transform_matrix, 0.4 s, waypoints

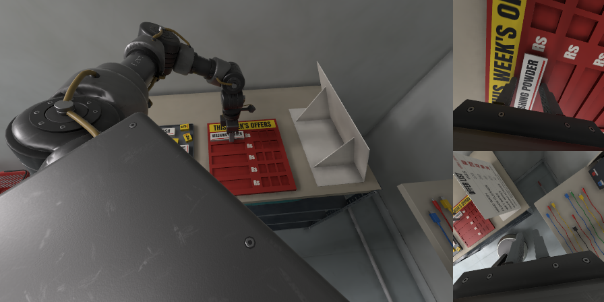R 624 -274 470, 23 19 -96, 47 -88 -6, 20. L 489 398 32, 0 0 -100, -65 -76 0, 47. Base. Head 44 58. Camera 100 48 720, 38 37 -85, 70 -72 0
right matrix: 0.855 0.466 0.229 0.624 0.432 -0.883 0.186 -0.274 0.289 -0.060 -0.956 0.470; gripper: 0.020
left matrix: 0.758 -0.652 0.004 0.489 -0.652 -0.758 -0.002 0.398 0.004 -0.001 -1.000 0.032; gripper: 0.047
base: 0.000 0.000 0.000
head: 0.770 1.007

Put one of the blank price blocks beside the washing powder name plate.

right matrix: 0.855 0.466 0.229 0.624 0.432 -0.883 0.186 -0.274 0.289 -0.060 -0.955 0.470
left matrix: 0.763 -0.646 0.006 0.459 -0.646 -0.763 -0.003 0.430 0.006 -0.001 -1.000 0.069
head: 0.767 1.006
